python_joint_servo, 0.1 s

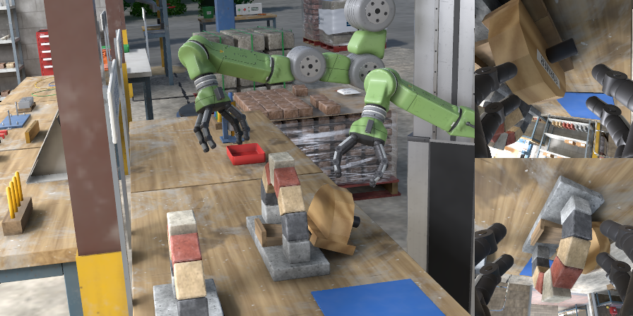R joints 44 7 82 18 140 157 -81, 473 -437 231, 16 42 -89, -94 35 0, 90, tips 18 -53 147, 18 52 147, -18 53 147, -18 -52 147. L joints -60 -19 45 94 12 -120 22, 391 -106 154, 57 -5 -82, -27 93 -24, 71, tips 19 44 146, 18 -43 147, -18 -43 146, -18 43 146. Torso joints 809. Base. Camera 1828 535 652, -79 -55 -27, -55 83 -6
right.servo_j([0.774, 0.127, 1.425, 0.318, 2.441, 2.732, -1.419])
right.gripper.move(0.090)
right.move_thumb(0.018, -0.053, 0.147)
right.move_index(0.018, 0.052, 0.147)
right.move_middle(-0.018, 0.053, 0.147)
right.move_ring(-0.018, -0.052, 0.147)
left.servo_j([-1.051, -0.332, 0.784, 1.637, 0.217, -2.089, 0.384])
left.gripper.move(0.071)
left.move_thumb(0.019, 0.044, 0.146)
left.move_index(0.018, -0.043, 0.147)
left.move_middle(-0.018, -0.043, 0.146)
left.move_ring(-0.018, 0.043, 0.146)
torso.move(0.809)
base.move(0.000, 0.000, 0.000)

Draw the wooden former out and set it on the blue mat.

right.servo_j([0.774, 0.126, 1.427, 0.317, 2.441, 2.733, -1.420])
right.move_index(0.018, 0.053, 0.147)
right.move_ring(-0.018, -0.053, 0.147)
left.servo_j([-1.049, -0.221, 0.816, 1.501, 0.226, -2.168, 0.671])
left.move_index(0.018, -0.044, 0.147)
left.move_middle(-0.018, -0.044, 0.146)
